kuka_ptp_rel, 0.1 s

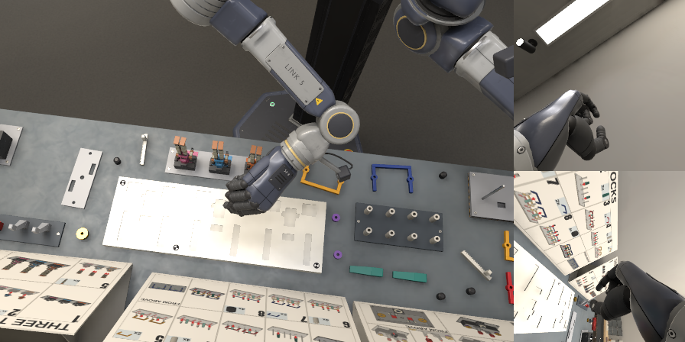R joints -30 107 -126 69 60 -94 70, 517 101 202, 37 -63 -68, 93 31 22, 10, tips 15 29 125, 15 64 126, 7 43 74, -10 40 66, -22 39 60. L joints 76 92 -31 97 19 -36 45, 465 463 738, 93 37 8, 8 4 -100, 8, tips 17 -31 106, 18 -64 108, 6 -43 74, -10 -40 66, -22 -39 60. Torso joints 595. Base. Camera 705 274 1006, -30 -19 -93, -60 80 2

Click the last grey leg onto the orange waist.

END
